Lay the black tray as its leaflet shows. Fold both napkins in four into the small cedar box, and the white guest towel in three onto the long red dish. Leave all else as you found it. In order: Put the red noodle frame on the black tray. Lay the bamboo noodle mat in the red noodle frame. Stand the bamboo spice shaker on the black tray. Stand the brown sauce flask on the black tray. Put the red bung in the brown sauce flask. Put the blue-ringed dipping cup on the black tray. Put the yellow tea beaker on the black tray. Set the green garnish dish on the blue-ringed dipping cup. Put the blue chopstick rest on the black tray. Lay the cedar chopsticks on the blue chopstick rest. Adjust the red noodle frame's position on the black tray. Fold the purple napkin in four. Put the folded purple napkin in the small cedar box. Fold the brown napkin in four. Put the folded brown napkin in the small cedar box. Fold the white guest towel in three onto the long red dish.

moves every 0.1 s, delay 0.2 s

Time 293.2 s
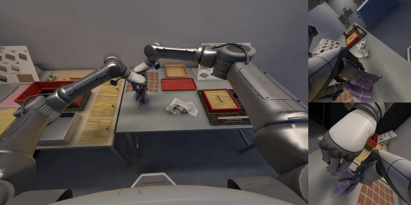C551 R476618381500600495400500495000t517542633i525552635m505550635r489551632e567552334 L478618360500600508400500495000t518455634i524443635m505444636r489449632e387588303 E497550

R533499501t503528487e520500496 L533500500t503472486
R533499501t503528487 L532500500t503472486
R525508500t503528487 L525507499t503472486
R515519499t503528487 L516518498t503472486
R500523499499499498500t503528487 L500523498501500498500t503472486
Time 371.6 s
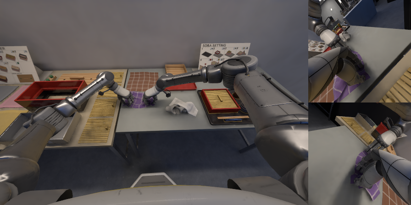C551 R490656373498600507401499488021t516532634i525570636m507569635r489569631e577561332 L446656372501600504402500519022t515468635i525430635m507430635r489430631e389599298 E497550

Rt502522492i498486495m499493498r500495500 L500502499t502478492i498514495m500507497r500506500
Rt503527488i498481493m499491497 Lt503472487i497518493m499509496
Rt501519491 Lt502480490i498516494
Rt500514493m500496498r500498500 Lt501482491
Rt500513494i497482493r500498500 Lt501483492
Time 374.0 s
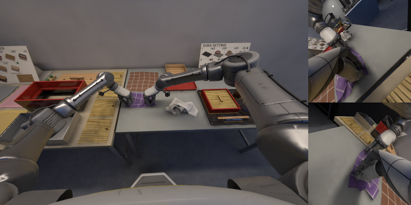C551 R490655372500600507401501490000t517544635i526555636m507554636r489552631e577558331 L447655370500600503401500515000t518453632i525438636m506439635r489443631e388599296 E497550

Rt502519493i497489496m499494497 Lt500491496
Rt502518493 Lt500491497
Rt502517493 Lt500491497
Rt502517493i498488495 Lt500491497
Rt502517493 Lt500491497
Rt502516494 Lt500491497
Rt502516494 Lt500491497
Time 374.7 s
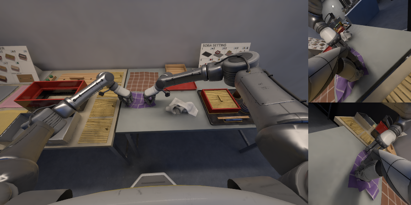C551 R490655372500600507401501490000t518548634i525556636m506552635r489552631e577558332 L447655370500600503401500515000t518453632i525438636m506440635r489444631e388599296 E497550

Rt502516494 Lt500491496
Rt502516494i497489496 Lt500491496
Rt502516494 Lt500491496
Rt502516494 Lt500491497
Rt502516494 Lt500491497m500504499
Rt502516494 Lt500491497
Rt502516494 Lt500491496
Rt502516494 Lt500491496
Rt502516494 Lt500490497i499510497m500504498r500501500
Rt502516494 Lt500490497
Rt502516494 Lt500490496
Rt502516494 Lt501490496i498510496m500505498r500501500
Rt502516494 Lt501489496
Rt502516494 Lt501489496
Rt502516494 Lt501489496
Rt502516494 Lt501490496
Rt502516494 Lt501490496
Rt502516494 Lt501489496
Rt502516494 Lt501489496
Rt502516494 Lt501490496
Rt502516494 Lt501490496
Rt502516494 Lt501490496
Rt502516494 Lt501490496
Rt502516494 Lt501489496
R501498498500499500500t501509496i498494497m500501499r500504501 L502498498500499500500t501489496
R501497498499497501500t498493499i500508500m501513501r500513501 L505496498t501489496
R502495498497494502500t497480500i500518500m501518501r500522500 L509494497500497500500t501490496
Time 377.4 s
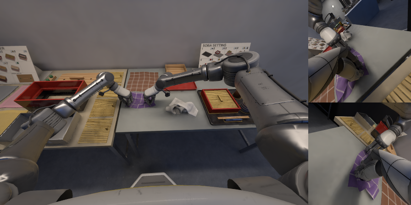C551 R490655372500600507401501490000t518548635i526556636m506552635r489552631e577558332 L447655370500600503401500515000t518453633i525438636m507440635r489445631e388599296 E497550

R503494497496491503500t496477500i501514499m501519500 L512492497500496500500t501490496
R502494497497492503500i499513499m500514499r500510499 L510493497500496500500t501490496
R502496498498494502500m500507500r500506500 L508494497t501489496
R501497498r500504500 L504496498501499500500t501489496
R500499498499499500500 L502498499t501490496
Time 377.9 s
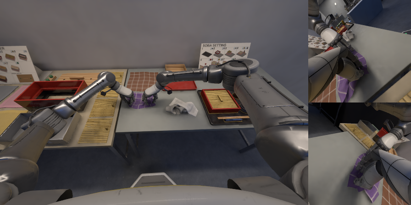C551 R490652371496600502402496479031t515526634i526573635m507574635r489574632e579564330 L451653370500600503400500510000t518453633i525438636m507440635r489445631e387600296 E497550

Lt501490496
R501499499 Lt501489496
Lt501489496
Lt501490496
Lt501490496
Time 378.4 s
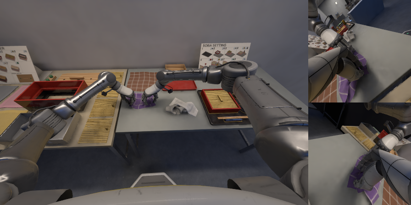C551 R490652371495600500403495475036t514524634i525577635m507577636r489578632e578565330 L452652369500600504400500509000t518453633i525438636m507440635r489445631e388600296 E497550

Lt501490496
Lt501489496
Lt501489496
Lt501490496
Lt501490496
Lt501489496
R500502499 Lt501489496
R501505498 Lt501490496
R501507498 Lt501490496
R501507498 Lt501489496
R500505498 Lt501489496
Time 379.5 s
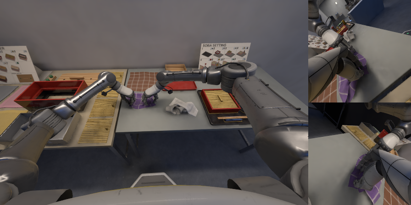C551 R491654370495600500403495476036t514524634i525577635m507577636r489578632e578566330 L452652369500600504400500509000t518453633i525438636m507440635r489445631e387600296 E497550

Lt501490496
Lt501490496
Lt501490496
Lt501489496
R501500499 Lt501489496
R501502499 Lt501490496
R500503499 Lt501490496
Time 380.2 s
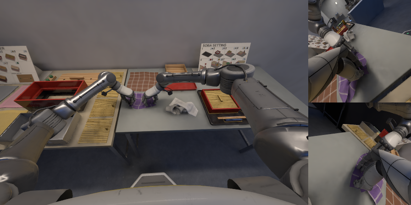C551 R490656370495600501403495476036t514524634i525577635m507577636r489578632e578568330 L452652369500600504400500509000t518453633i525438636m507440635r489445631e387600296 E497550

R500504498 Lt501489496
Lt501489496
Lt501490496
R501504499t500500501 Lt501490496
Lt501490496
Lt501489496
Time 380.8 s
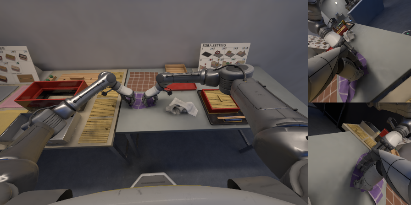C551 R490656371496600501403496476036t514525634i525577635m507577636r489578632e577568330 L452652370500600504400500509000t518453633i525438636m507440635r489445631e387600296 E497550

Lt501489496
Rt500501500m500498500r500499500 Lt501490496
Rt501504500i500496500m500495500r500495500 Lt501490496
Rt501505500m500495500 Lt501489496
R500503498i500496500m500494500r500494500 Lt501489496
Rt501505500i500496500m500494500r500494500 Lt501490496
Rt501505500i500496500m500494500r500494500 Lt501490496
Ri500496500m500494500r500494500 Lt501490496
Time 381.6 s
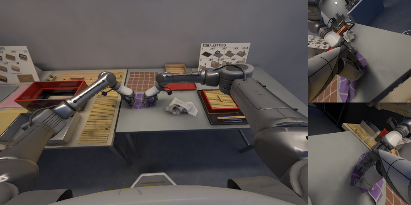C551 R490656371496600501403496476028t515527634i525573635m507571636r489573632e577568330 L452652370500600504400500509000t518453633i525438636m507440635r489445631e387600296 E497550

Rt501505500i500496500m500494500r500494500 Lt501489496
R501503498t501505500i500496500r500495500 Lt501489496
Rt501505500i500496500 Lt501490496
Rt501505500i500495500 Lt501490496
Rt501505500i500495500 Lt501489496
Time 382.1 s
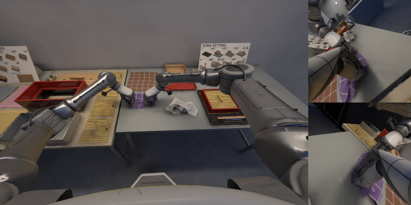C551 R490656371496600501403496476015t516533634i525567635m507561636r489563632e577568330 L452652370500600504400500509000t518453633i525438636m507440635r489445631e387600296 E497550

Rt501505500 Lt501489496
Rt501509497i499496498m500496498r500496500 Lt501490496
Rt502519493i498490496m500492497r500493500 Lt501490496
R500503498t502522491i498488495m499491497 Lt501490496
Rt502519492 Lt501489496
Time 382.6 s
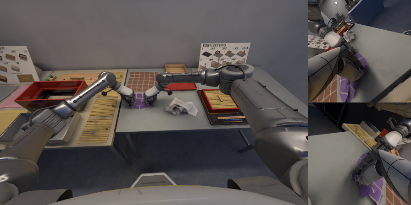C551 R490656371496600501403496476003t517541634i524560635m507560635r489561632e577568330 L452652370500600504400500509000t518453633i525438636m507440635r489445631e387600296 E497550

R501503498t501517493i499490496m500495498 Lt501489496
Rt501514494i499491497 Lt501490496
Rt501512496i499493498m500497499r500499500 Lt501490496
Rt500509497i499494498 Lt501489496
Rt500507498i500495499m500498499 Lt501489496
Rt500504499i500497499m500499499 Lt501490496
Rt500503499 Lt501490496
Rt500508497i499495498m500498499 Lt501490496
Rt501510497i499494498m500497499 Lt501489496
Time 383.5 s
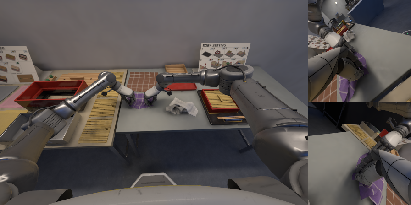C551 R490656371495600501403495476000t517543633i525559635m506556635r489554632e577569330 L452652370500600504400500509000t518453633i525438636m507440635r489445631e387600296 E497550

Rt501510497 Lt501489496
Rt501510497 Lt501490496
Rt501510497i499493498r500499500 Lt501490496
Rt501510497 Lt501489496
Rt501511497 Lt501489496
Rt501511496m500496498 Lt501490496
Rt501511496r500499500 Lt501490496
R502503498t501511496i498492498 L500498499500499500500t501490496
R502500498500501499500t501511496i498492497 L501496499t501489496
R502496499501502498500t501511496m499496499 L501494499500498500500t501489496
R502490499501503498500t501511496 L501490499499497500500t501490496
R502485499502503498500t501511496 L501487499499496500500t501490496
R503482498502504498500t501511496 L502486499500496499500t501489496
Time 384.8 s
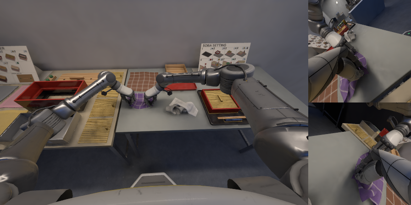C551 R491656370497600501403497477000t517544633i525559635m507556635r489552632e578567330 L453651369500600504400500507000t518453633i525438636m507440635r489445631e387600296 E497550

R503481499501504498500t501511496m500498499 L503486499500497499500t501489496
R503482500500504499500t501511496e502484501 L503485499500498500500t501490496
R503482501500504500500t501511496 L502485500500498500500t501490496
R503482501500504500500t501511496 L502485500500497500500t501490496
R503481501500503500500t501511496 L502484500t501489496
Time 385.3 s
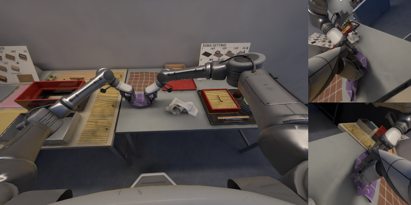C551 R492647371500600503401501484000t518544633i524559635m506552634r489552632e581557331 L453643370500600503400500501000t518453633i525438636m507440635r489445631e385598296 E497550

R504482500500503500500t501511496 L502485499500498500500t501489496
R504482500500504500500t501511496 L503486499500497500500t501490496
R504484501500504500500t501511496 L503486500t501490496
R503486500500503500500t501511496 L502488500500498500500t501489496
R502489500t501511496e499493500 L501491500t501489496
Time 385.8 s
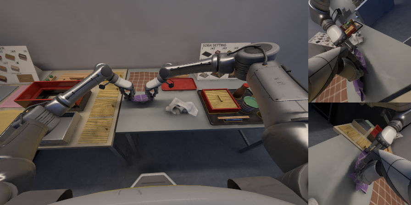C551 R493638372500600503400501491000t518544633i524559635m506552634r489552632e584549330 L454636370500600503400500496000t518453633i525438636m507440635r489445631e384595296 E497550

R501493500500501500500t501511496 L501494499t501490496
Rt501511496 Lt501490496
Rt501511496 Lt501490496
Rt501511496 Lt501489496
Rt501511496 Lt501489496
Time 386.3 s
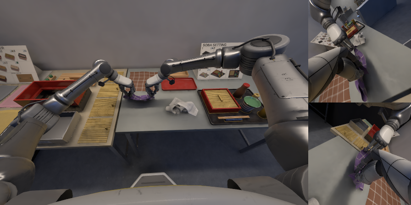C551 R494632372500600503400501494000t518544633i524559635m506552634r489552632e585544330 L455631370500600503400500494000t518453633i525438636m507440635r489445631e384593297 E497550

Rt501511496 Lt501490496
Rt501511496 Lt501490496
Rt501511496 Lt501489496
R501499499t501511496 Lt501489496
Rt501511496 Lt501490496
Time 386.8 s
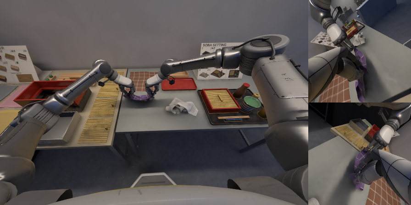C551 R494632372500600503400501494000t518544633i524559635m506552634r489552632e585544330 L455631370500600503400500495000t518453633i525438636m507440635r489445631e384593297 E497550

Rt501511496 Lt501490496
Rt501511496 Lt501490496
Rt501511496 Lt501489496
Rt501511496 Lt501489496
Rt501511496 Lt501490496
Rt501511496 Lt501490496
R501496498t501511496 L501496499t501490496
R501491498t501511496 L501491499t501489496
R501485498t501511496 L500485498t501489496
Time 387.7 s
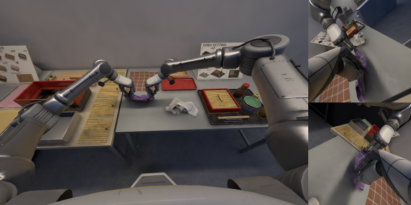C551 R494632372500600503400501494000t518544633i524559635m506552634r489552632e585544330 L455631370500600503400500495000t518453633i525438636m507440635r489445631e384593297 E497550

R501480497t501511496 L500479497t501490496
R501474496t501511496 L501474497t501490496
R502470497t501511496e502483498 L502471497t501490496
R502468497t501511496 L501469497t501489496
R501468497t501511496 L501468497t501489496
